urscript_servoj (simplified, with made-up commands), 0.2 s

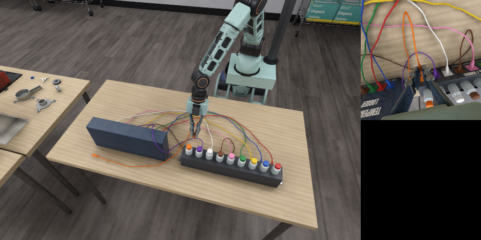R joints 13 31 -18 114 39 27 -62, 503 -207 92, 29 0 -96, -1 100 0, 11. Torso joints 330. Base. Camera 1142 -84 936, -63 -19 -75, -26 97 -3
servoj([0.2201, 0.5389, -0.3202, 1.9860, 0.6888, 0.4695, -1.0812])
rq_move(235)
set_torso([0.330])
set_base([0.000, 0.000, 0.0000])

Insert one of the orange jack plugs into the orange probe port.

servoj([0.2375, 0.6248, -0.2778, 1.9186, 0.7257, 0.4362, -1.0896])
rq_move(255)
